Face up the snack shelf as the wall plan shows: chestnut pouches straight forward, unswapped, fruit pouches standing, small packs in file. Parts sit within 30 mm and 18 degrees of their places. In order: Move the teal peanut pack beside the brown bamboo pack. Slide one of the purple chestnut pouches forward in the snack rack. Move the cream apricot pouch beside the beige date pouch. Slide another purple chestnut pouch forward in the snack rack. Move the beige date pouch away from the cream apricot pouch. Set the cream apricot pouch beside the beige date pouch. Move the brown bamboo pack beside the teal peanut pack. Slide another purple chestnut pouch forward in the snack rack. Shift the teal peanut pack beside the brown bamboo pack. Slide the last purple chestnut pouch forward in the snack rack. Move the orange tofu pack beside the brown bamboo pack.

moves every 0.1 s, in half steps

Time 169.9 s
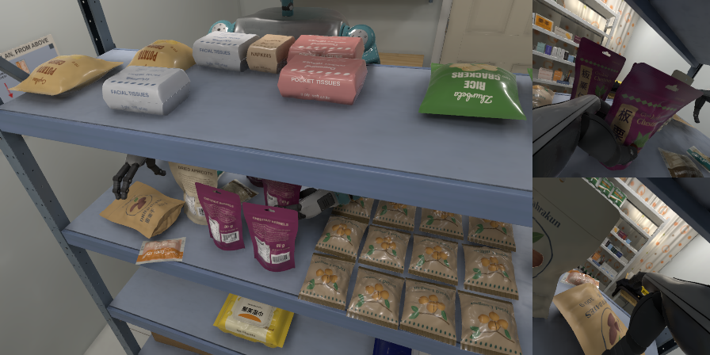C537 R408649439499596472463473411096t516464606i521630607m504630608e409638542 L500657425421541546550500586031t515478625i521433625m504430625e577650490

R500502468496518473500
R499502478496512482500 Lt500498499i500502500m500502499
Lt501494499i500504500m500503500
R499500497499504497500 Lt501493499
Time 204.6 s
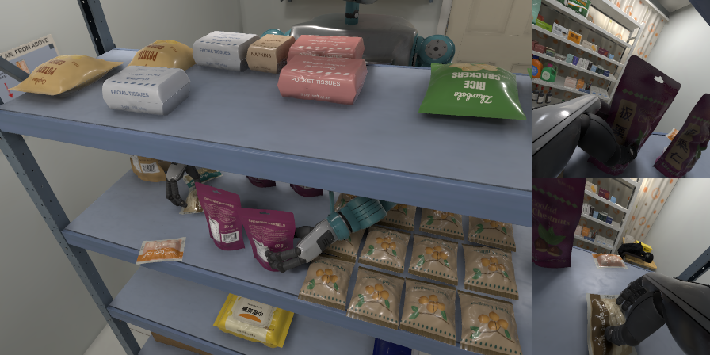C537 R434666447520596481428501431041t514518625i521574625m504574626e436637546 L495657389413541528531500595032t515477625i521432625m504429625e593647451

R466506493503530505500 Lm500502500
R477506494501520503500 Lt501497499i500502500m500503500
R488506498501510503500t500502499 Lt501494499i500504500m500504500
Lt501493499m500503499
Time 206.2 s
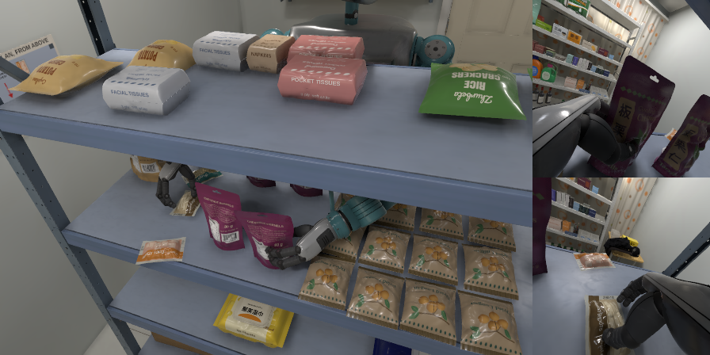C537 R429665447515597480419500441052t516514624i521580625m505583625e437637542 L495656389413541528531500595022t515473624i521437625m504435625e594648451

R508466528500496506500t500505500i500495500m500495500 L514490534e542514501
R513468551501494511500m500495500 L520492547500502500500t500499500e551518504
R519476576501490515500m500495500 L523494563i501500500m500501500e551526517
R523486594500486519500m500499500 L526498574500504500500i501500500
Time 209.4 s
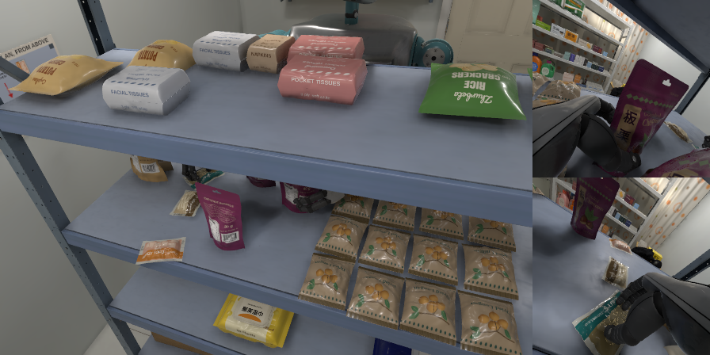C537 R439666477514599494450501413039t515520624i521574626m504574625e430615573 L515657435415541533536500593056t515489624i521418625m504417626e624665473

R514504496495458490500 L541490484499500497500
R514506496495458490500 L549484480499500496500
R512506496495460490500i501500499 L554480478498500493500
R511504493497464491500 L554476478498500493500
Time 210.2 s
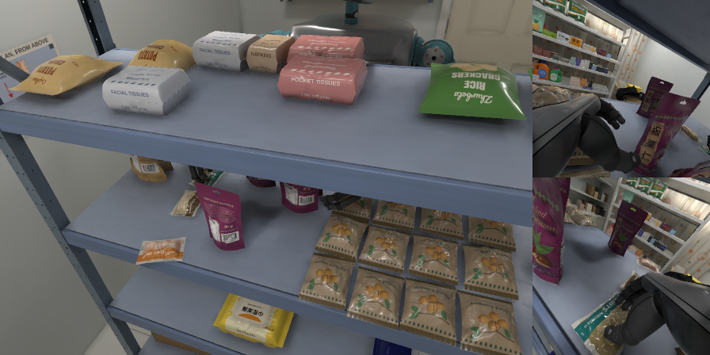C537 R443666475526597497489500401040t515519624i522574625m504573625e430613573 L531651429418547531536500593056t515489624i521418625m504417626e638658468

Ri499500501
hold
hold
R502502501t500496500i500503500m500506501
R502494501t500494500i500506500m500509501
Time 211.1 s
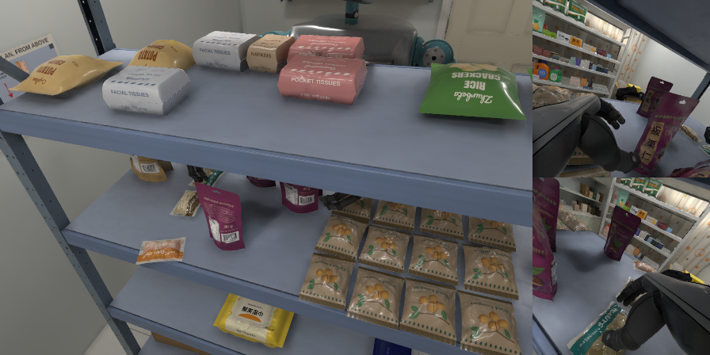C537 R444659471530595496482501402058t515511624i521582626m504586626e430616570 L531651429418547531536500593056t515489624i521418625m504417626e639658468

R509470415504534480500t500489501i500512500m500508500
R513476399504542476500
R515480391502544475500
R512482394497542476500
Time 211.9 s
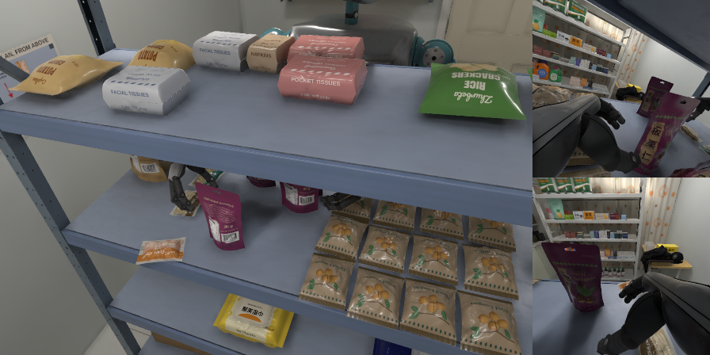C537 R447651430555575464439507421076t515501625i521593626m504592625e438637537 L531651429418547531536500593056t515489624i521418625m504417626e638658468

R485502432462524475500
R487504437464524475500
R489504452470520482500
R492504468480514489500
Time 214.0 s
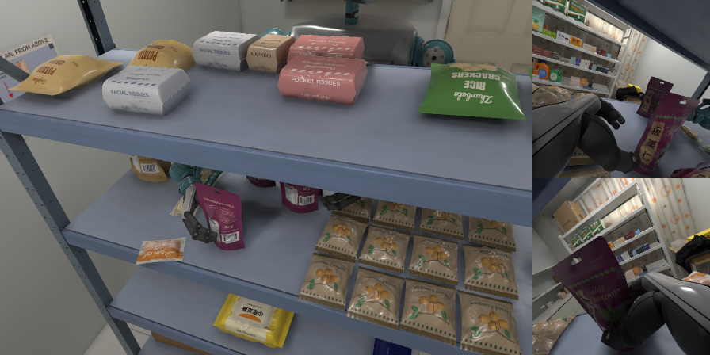C537 R462657409581534453450500413048t515514625i521577626m504577626e455649521 L531651429418547531536500593056t515489624i521418625m504417626e638658468

Rt500499500m500499500
Rt500502499i500496499m500496499
Rt500505499i500493499m500495499
hold
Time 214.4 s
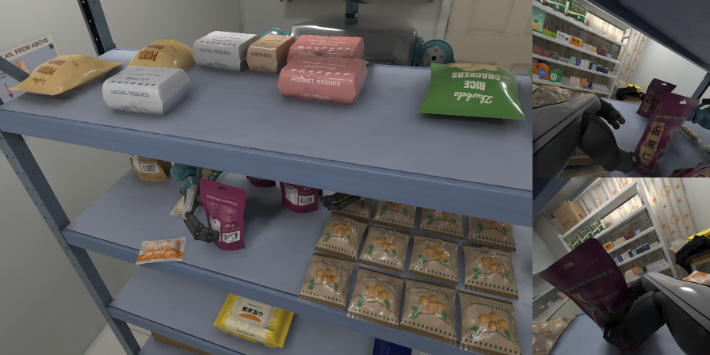C537 R462657408581534453450500413039t515518624i521571625m504573625e455649521 L531651429418547531536500593056t515489624i521418625m504417626e639658468

Rt500505500i500496500m500496500
Rt501504500i500496500m500496500
Rt501504500m500496500
Rt500505499i500496499m500496499
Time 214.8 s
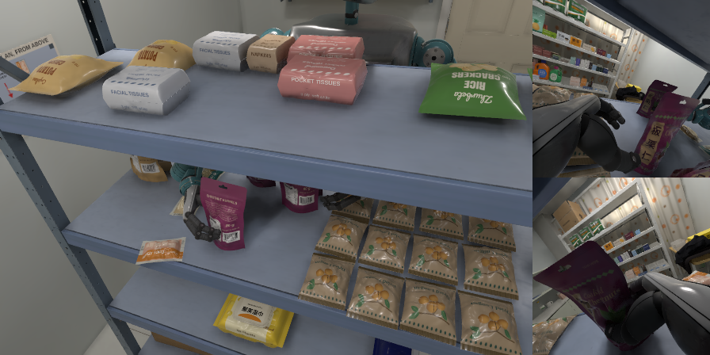C537 R462657409581534453450500413031t515522624i521567625m504569625e455649522 L531651429418547531536500593056t515489624i521418625m504417626e639658468

Rt500505499i500496499m500496499
Rt500505499
Ri500497500m500497500
Ri500497500
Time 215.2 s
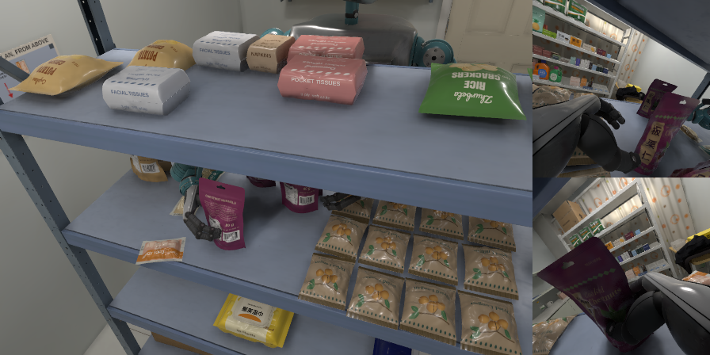C537 R462657409581534453450500413026t515525624i521565625m504566625e455649522 L531651429418547531536500593056t515489624i521418625m504417626e639658468

R502496501t500504500
R503492505i500497500m500497500
R506490513t500504500
R511490525t501505499i500496499m500496499
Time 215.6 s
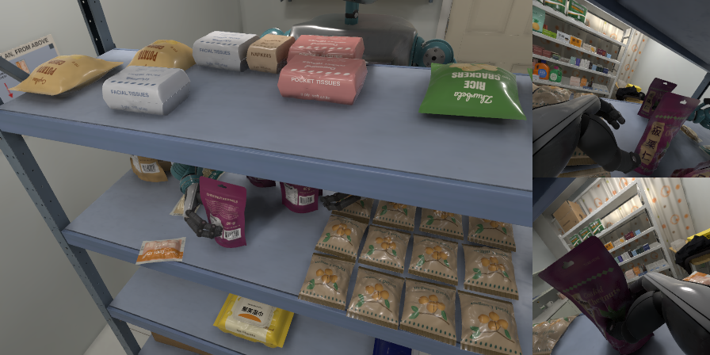C537 R463656410581534453450500414023t515526624i521563625m504564625e454650523 L531651429418547531536500593056t515489624i521418625m504417626e639658468

R518490540t500504499m500497499
R524492554t500502500i500498500m500497500e480510559
R530494567501498498500t500501500i500499500m500498500
R534498577501496498500t500501500
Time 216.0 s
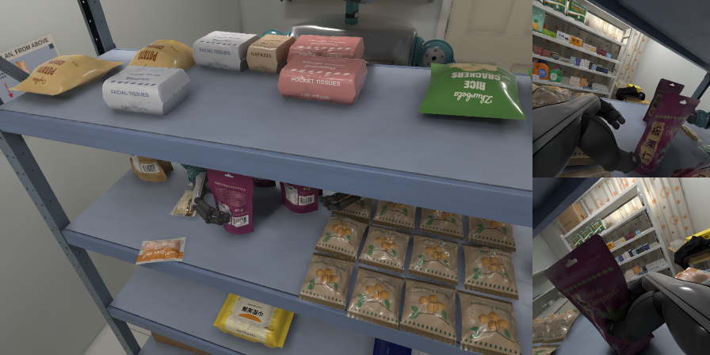C537 R467655420581535453450500414021t515526624i521562625m504562625e451652535 L531651429418547532536500593056t515489624i521418625m504417626e639658468

R532498580500492500500
R530498582500490500500i500499500
R527500578498490499500t500501500
R522502573499488497500
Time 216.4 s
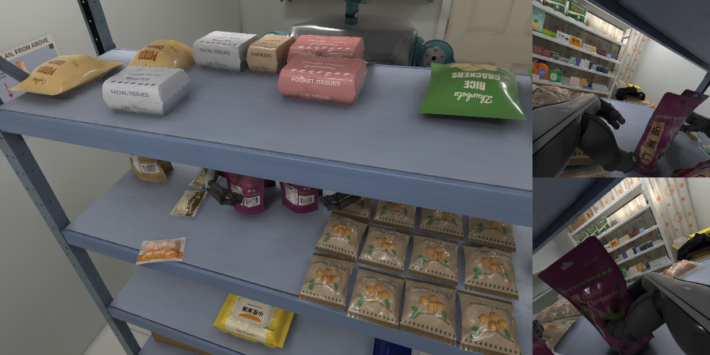C537 R473654435583535457454500411022t515525624i521562625m504562625e448652551 L531651429418547532536500593056t515489624i521418625m504417626e639658468

R517504563501488498500
R511506548500490500500
R508510532
R504510518500496500500
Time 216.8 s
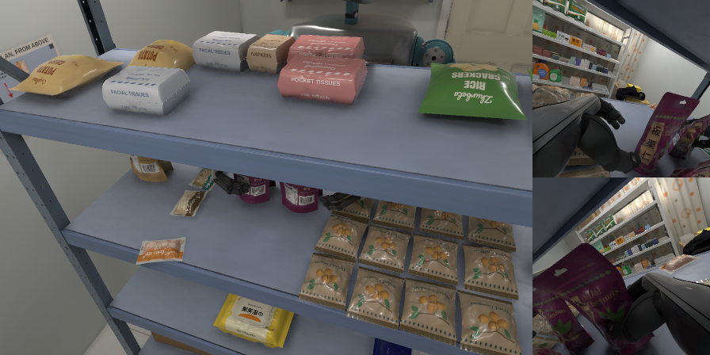C537 R477656448586534462460500408022t515525625i521562625m504562625e448651560 L531651429418547532536500593056t515489624i521418625m504417626e639658468

R504508508
R501506503
hold
hold
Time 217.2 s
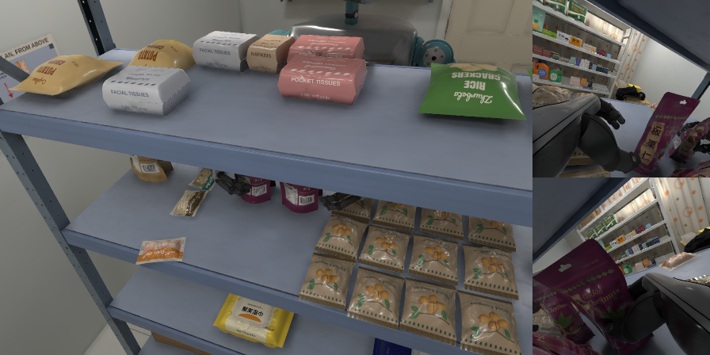C537 R477657449586534463461500408022t515525625i521562625m504562625e448652561 L531651429418547531536500593056t515489624i521418625m504417626e638658468

hold
L511494499t500502500i500498500m500498500
Rt500499500i500504501m500503501 L525488500t500507500i500493500m500493500
Rt500492500i500513501m500512501 L546478501
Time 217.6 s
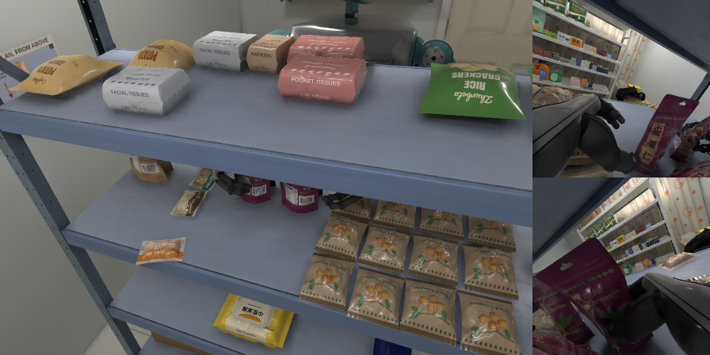C537 R477657449586534463461500408023t515524625i521562625m504563625e448652561 L533650429418547531536500593061t515491625i521415625m504415626e641657468

Rt500488500i500519500m500516500 L563470500
Rt501489500i500516499m500516499 L570466498
L568468499
Rt500497500 L552474501
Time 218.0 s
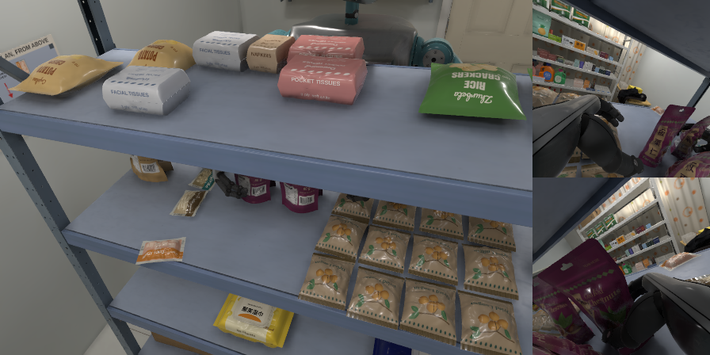C537 R477657449587534463461500408052t515513625i521581625m504580625e448652561 L545644429418547531536500593069t515495624i521411625m504411625e654650470

R498500499m500501500 L534482501
R493500502 L517492499e521480501
R488498504
R478498509501504503500
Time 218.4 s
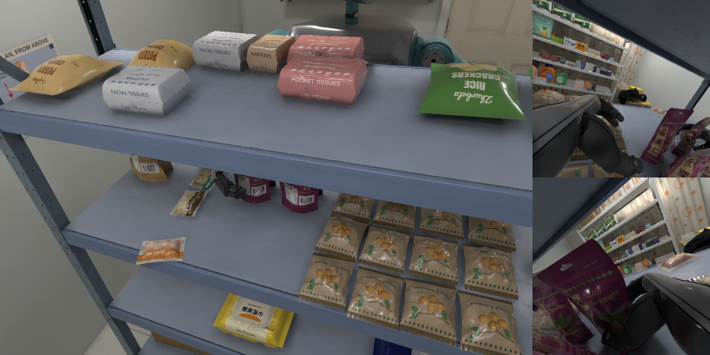C537 R476657450586534463461500408056t515511625i521583625m504582625e448651562 L552641429418547531536500593070t515495624i521411625m504411625e659645470

R468494513503508505500
R458490518506514508500
R453484522507520511500
R453480522509528516500
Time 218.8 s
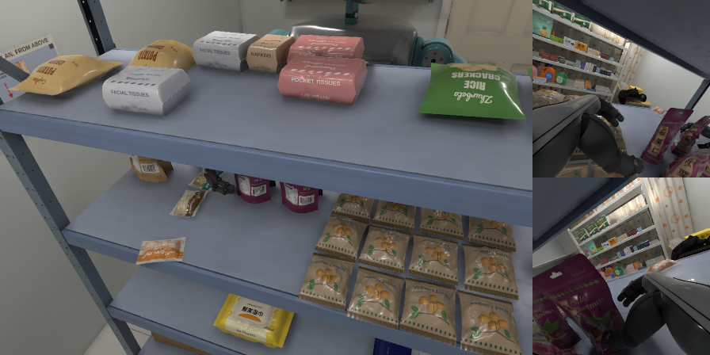C537 R467655453580540456452501412056t515511625i521583625m504582625e444646567 L552641429418547532536500593070t515495624i521411625m504411625e659645470

R455476521512530521500
R456478511513526523500
R456486500515520526500
R456494485518512529500
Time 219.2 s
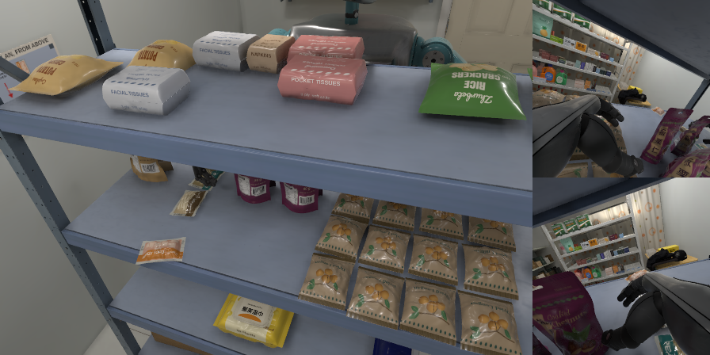C537 R457652455563557447437499423056t515511625i521583625m504582625e440639571 L552641429418547531536500593070t515495624i521411625m504411625e659646470

R457500477519506532500
R459504472518502534500
R459504472518500535500
R459504472518500534500
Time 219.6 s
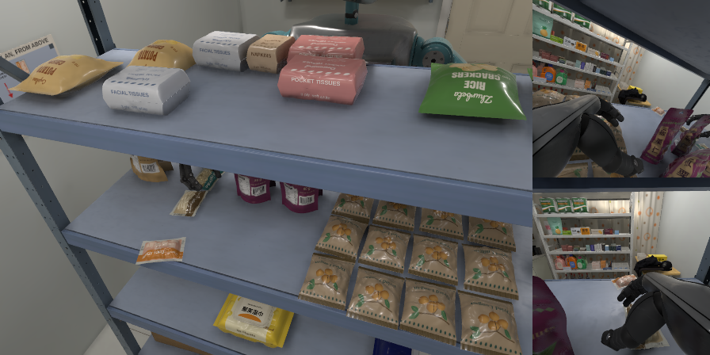C537 R448653450546576454435493424056t515511625i521583625m504582625e436636562 L551641429418547531536500593070t515495624i521411625m504411625e659646470

R459506472518500534500
R461506472516500533500
R461506472518500534500
R460506470518500534500
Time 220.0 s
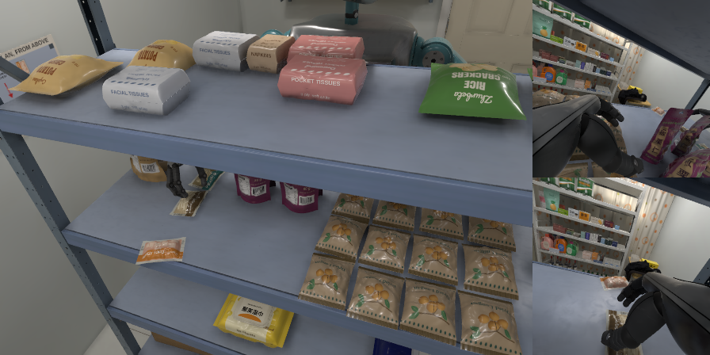C537 R438655445526590465438488423056t515511625i521583625m504582625e435635550 L551641429418547531536500593070t515495624i521411625m504411625e659646470

R460506468516502533500t500503500i500497500m500497500
R464508463514506528500t500505500i500495500m500495500
R467506453509512522500t500505500i500495500m500495500
R473504434503524511500t500504500i500495500m500495500
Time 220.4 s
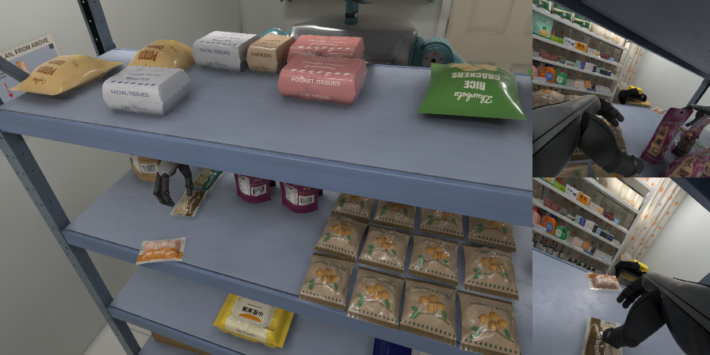C537 R430656437506597475437484424048t515515625i521578625m504578625e437635538 L551641429418547531536500593070t515495624i521411625m504411625e659646470

R477502418496536501500t500500499i500499500m500499500
R482502408489544494500t500504499i500497500m500499500
R484502404488548492500t500502500i500498500m500498500
R485502406486546491500i500499500m500499500
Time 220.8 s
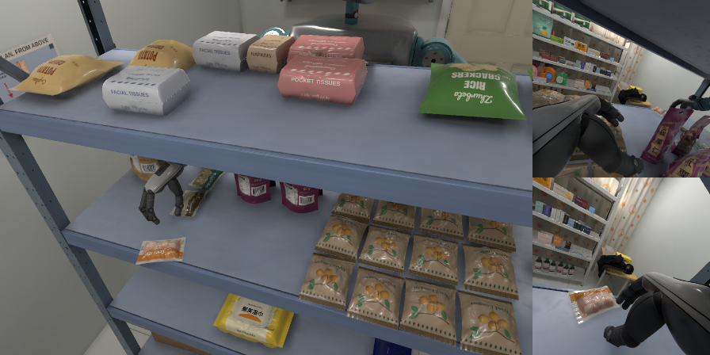C537 R425657418500595470418483446042t515518624i521575625m504576625e446636517 L551641429418547531536500593070t515495624i521411625m504411625e659646470

R487500413485542493500t500505500i500496500m500497500
R490500434489532494500t500501500i500499500m500499500
R494500456493522496500
R496502480494512498500i500502500m500501500
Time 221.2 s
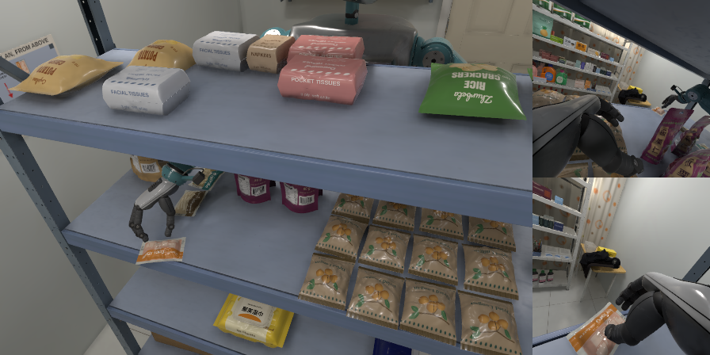C537 R423657404497593464407484468038t515520624i521573625m504574625e456631501 L552641429418547531536500593070t515495624i521411625m504411625e659646470

R498502493i500501500
hold
hold
hold
R500506500501498496500
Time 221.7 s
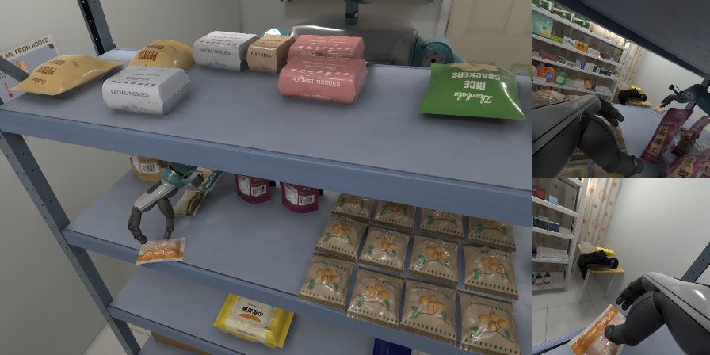C537 R423657403496593462406484470040t515520624i521574625m504574625e457631500 L552641429418547531536500593070t515495624i521411625m504411625e659646470

R498514499503496491500
R496524499506492483500
R496530499506492481500
R496532499506492483500
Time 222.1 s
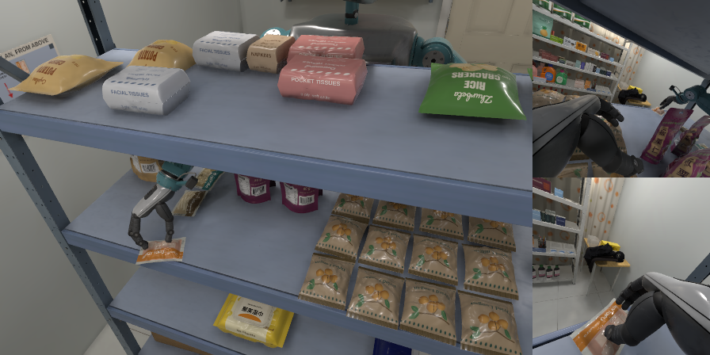C537 R422661403507594466406494465040t515520624i521574625m504574625e457629499 L551641429418547531536500593070t515495624i521411625m504411625e659646470

R498530499506494489500
R499522502504494495500
R499516504502492501500t500499500
R497514509504482506500
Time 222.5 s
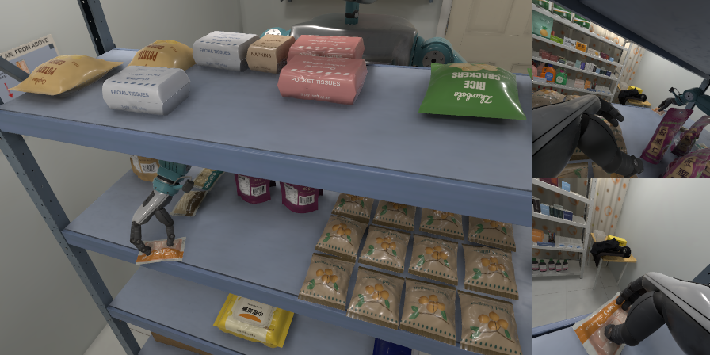C537 R422665403513594469408500460038t516520624i521574625m504574625e458628499 L552641429418547531536500593070t515495624i521411625m504411625e659645470

R495510515506472508500
R496510520508464509500m499502501
R494508523509458509500t498498500e472502528
R496508524509456511500e470500528
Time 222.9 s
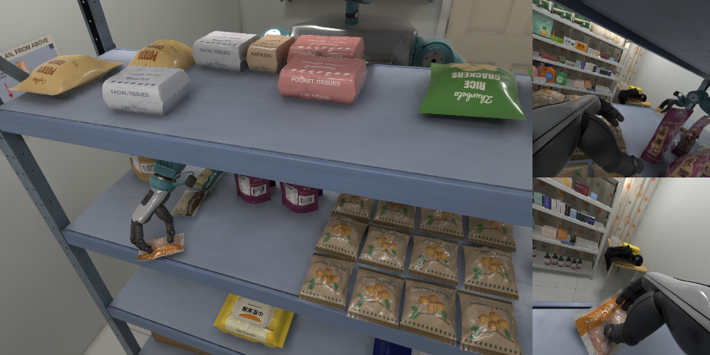C537 R422666406513596476421496439038t517521624i521575625m504574625e453630503 L552641429418547531536500593070t515495624i521411625m504411625e659645470

R496508524509456511500t497497500
R496508524511456512500m500502501
R496506526511454512500t496496501
R496506526509454511500
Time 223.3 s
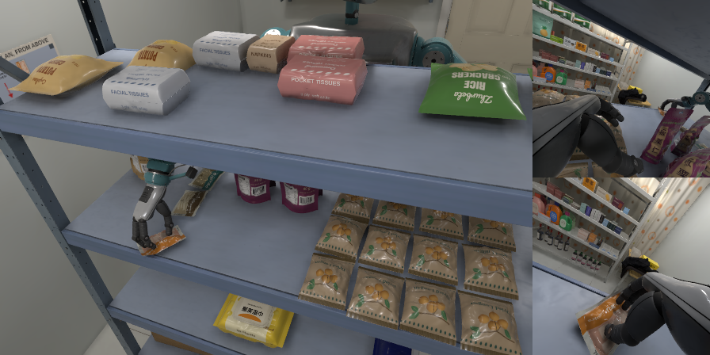C537 R421666411511598486444494417039t516521624i521575625m504574626e449629507 L552641429418547531536500593070t515495624i521411625m504411625e659646470

R496508526509456511500t497496501
R496508526511456512500
R496508524511456512500t498496500
R497508522509458509500t498495500
